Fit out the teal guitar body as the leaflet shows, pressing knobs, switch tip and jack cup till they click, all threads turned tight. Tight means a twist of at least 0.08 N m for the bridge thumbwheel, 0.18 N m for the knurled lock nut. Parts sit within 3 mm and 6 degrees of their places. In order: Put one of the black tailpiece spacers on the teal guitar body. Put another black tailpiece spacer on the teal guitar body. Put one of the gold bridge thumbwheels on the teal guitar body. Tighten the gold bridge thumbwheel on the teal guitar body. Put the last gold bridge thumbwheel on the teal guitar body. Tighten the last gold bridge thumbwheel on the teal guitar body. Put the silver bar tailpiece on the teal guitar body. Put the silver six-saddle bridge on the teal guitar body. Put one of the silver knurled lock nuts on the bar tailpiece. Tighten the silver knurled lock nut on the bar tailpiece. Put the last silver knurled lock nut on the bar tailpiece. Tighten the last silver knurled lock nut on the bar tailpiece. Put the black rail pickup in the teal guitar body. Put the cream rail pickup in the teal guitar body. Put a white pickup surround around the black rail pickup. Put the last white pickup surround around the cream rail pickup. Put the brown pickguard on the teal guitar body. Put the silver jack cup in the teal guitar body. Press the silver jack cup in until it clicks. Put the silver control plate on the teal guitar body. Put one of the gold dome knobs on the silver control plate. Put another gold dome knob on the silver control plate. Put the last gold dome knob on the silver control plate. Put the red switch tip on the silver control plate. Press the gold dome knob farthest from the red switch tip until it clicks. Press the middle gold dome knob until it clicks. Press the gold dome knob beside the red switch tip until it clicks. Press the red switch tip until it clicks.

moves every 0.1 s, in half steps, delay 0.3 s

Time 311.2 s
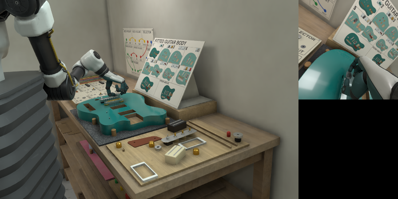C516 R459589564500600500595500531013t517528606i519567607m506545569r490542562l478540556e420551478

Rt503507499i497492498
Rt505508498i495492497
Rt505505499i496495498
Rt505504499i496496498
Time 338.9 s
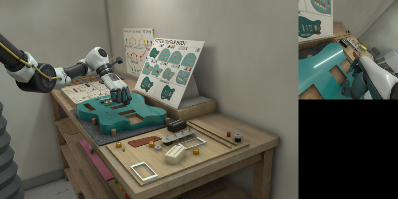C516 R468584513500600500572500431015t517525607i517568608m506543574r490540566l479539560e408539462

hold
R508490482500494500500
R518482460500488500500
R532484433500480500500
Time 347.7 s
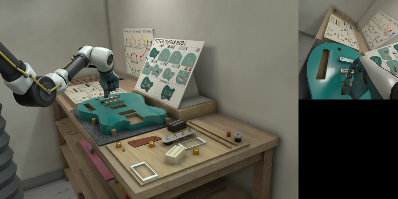C516 R450582541500600499495501600008t518530606i518563608m507545563r490542556l478542551e411546451

R482504527502486501500t500503499i501494497r500501500
R490498509
hold
hold
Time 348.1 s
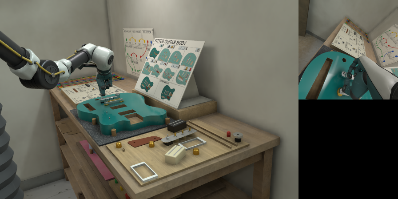C516 R442584554500600500471500596008t518530606i518563608m507545563r490542556l478542551e411535464

R498496499
hold
hold
hold
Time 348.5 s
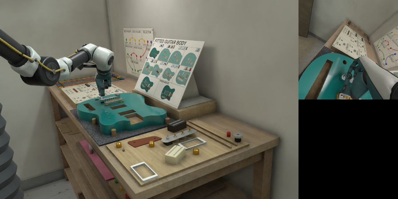C516 R441585556499600500469499595008t518530607i518562608m507545563r490543556l478542551e411534465

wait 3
R497496497
R496496494
hold
hold
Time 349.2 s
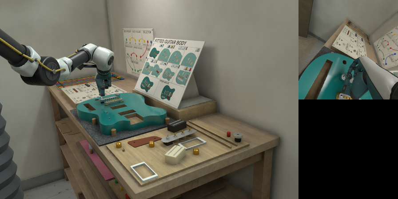C516 R441585556499600500469499595008t518530607i518562608m507545563r490543556l478542551e412534465

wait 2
R496498498499500497500
R497502497
R497506497
R498508499
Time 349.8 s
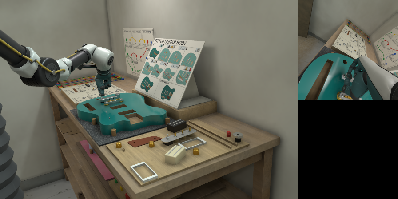C516 R441585555499600500469499595008t518530607i518562608m507545563r490543556l478542551e411535464

R498508499
R496506498
R496510498
R498496499
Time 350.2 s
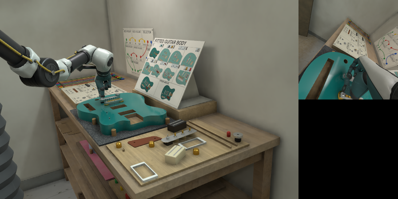C516 R441586555500600500469500595008t518530607i518562608m507545563r490543556l478542551e411535464

hold
R498494499
hold
hold
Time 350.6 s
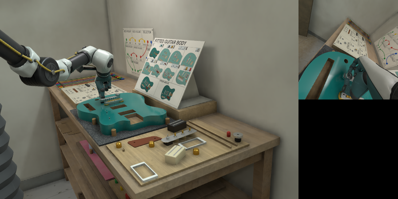C516 R441587555500600500469500595009t518530607i518562608m507545563r490543556l478542551e411534465

hold
R496496498
R498498499
R497500501
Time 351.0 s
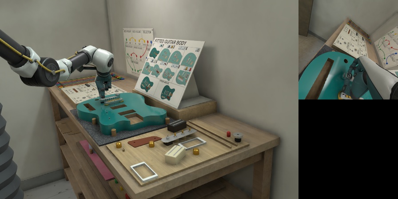C516 R441587555500600500469500595009t518530607i518562608m507545563r490543556l478542551e411535464

hold
R495500498
hold
R495500496
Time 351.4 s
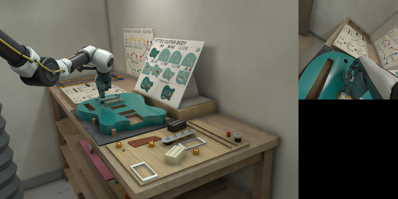C516 R441587555500600500469500595008t518530607i518562608m507545563r490543556l478542551e411534465

hold
R498500495
hold
R500500496
R501500498
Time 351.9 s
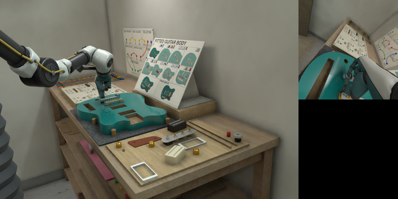C516 R441587555501600500469500595008t518530607i518562607m507545563r490543556l478542551e411535464

hold
R500500500500500500500
R497500501
R498500499
